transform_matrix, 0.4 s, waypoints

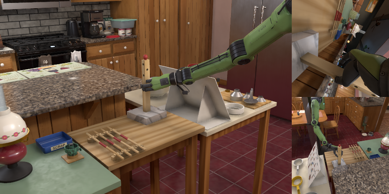R 465 -740 174, 45 -85 -26, 88 47 -1, 26, tips 16 25 124, 23 66 125, 5 66 125, -10 38 59. Base. Camera 821 654 602, -23 -92 -32, -97 25 -3
matrix: -0.131 0.881 0.455 0.465 0.221 0.473 -0.853 -0.740 -0.966 -0.011 -0.257 0.174; gripper: 0.026; thumb: 0.016 0.025 0.124; index: 0.023 0.066 0.125; middle: 0.005 0.066 0.125; ring: -0.010 0.038 0.059
base: 0.000 0.000 0.000

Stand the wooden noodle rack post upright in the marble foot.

matrix: -0.129 0.881 0.455 0.465 0.220 0.473 -0.854 -0.741 -0.967 -0.011 -0.255 0.162; gripper: 0.011; thumb: 0.018 0.056 0.112; index: 0.022 0.050 0.119; middle: 0.005 0.051 0.118
